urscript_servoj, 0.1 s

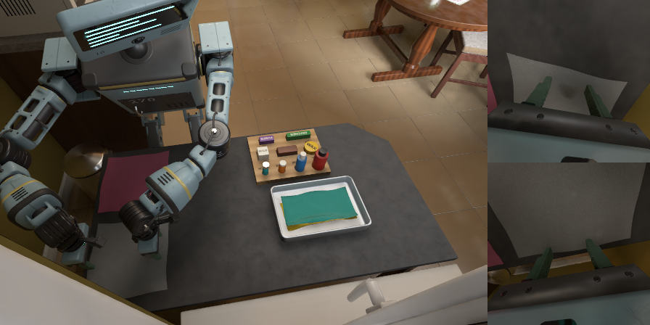R joints 111 35 -84 78 -100 87 -47, 611 -239 37, 0 -1 -100, 100 -1 0, 64. L joints 113 -5 -86 49 78 -86 -37, 615 -32 39, 1 0 -100, 100 -1 1, 64. Torso joints 296. Base. Camera 966 204 925, -58 8 -81, 16 99 -1
servoj([1.9416, 0.6161, -1.4646, 1.3556, -1.7530, 1.5160, -0.8278]) # right
rq_move(107) # right
servoj([1.9789, -0.0805, -1.5032, 0.8484, 1.3660, -1.5046, -0.6525]) # left
rq_move(106) # left
set_torso([0.296])
set_base([0.000, 0.000, 0.0000])

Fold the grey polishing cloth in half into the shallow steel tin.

servoj([1.9184, 0.6110, -1.4714, 1.3428, -1.7680, 1.4887, -0.8333]) # right
servoj([1.9522, -0.0909, -1.5096, 0.8239, 1.3480, -1.4786, -0.6637]) # left
set_base([0.000, 0.000, 0.0002])
